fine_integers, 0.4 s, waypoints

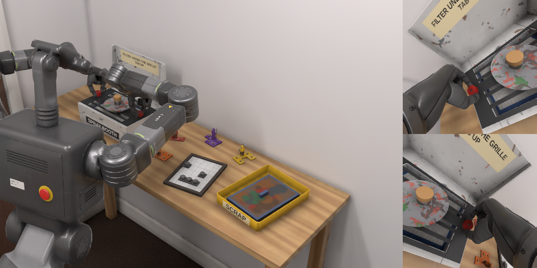R 560 12 107, 0 0 -100, 95 -31 0, 11, tips 9 28 123, 17 62 125, 7 45 62, -10 43 56, -22 42 51. L 633 250 106, -1 0 -100, -95 31 1, 11, tips 21 -27 124, 15 -62 125, 6 -45 63, -10 -41 57, -22 -42 51. Base. Camera -887 -890 1087, 77 34 -54, 41 -91 1
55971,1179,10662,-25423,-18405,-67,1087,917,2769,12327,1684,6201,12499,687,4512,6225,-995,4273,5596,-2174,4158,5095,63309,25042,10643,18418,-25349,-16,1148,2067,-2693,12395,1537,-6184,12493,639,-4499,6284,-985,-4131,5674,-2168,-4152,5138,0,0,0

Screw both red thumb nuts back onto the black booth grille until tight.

55929,1170,10637,-27206,-15696,53,0,2286,4575,11828,1815,4669,11980,687,4514,6215,-1008,4320,5581,-2135,4158,5086,63257,25044,10621,15767,-27152,17,0,1064,-4138,11895,1832,-4421,11904,636,-4516,6260,-1074,-4287,5523,-2136,-4156,5115,-8,-5,-2
